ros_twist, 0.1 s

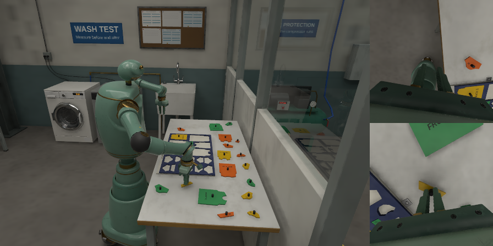R 364 -425 18, 0 0 -100, -50 -87 0, 11. L 291 447 125, 0 1 -100, 82 -57 -1, 26. Base. Camera 175 -1469 827, 15 91 -39, 99 -16 1

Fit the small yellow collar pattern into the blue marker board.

right_twist: {linear: {x: 0.010, y: 0.039, z: 0.108}, angular: {x: 0.00, y: 0.00, z: -0.31}}
right_gripper: {position: 0.000}
left_twist: {linear: {x: 0.000, y: 0.000, z: 0.000}, angular: {x: 0.00, y: 0.00, z: 0.00}}
left_gripper: {position: 0.026}
cmd_vel: {linear: {x: 0.000, y: 0.000}, angular: {z: 0.00}}
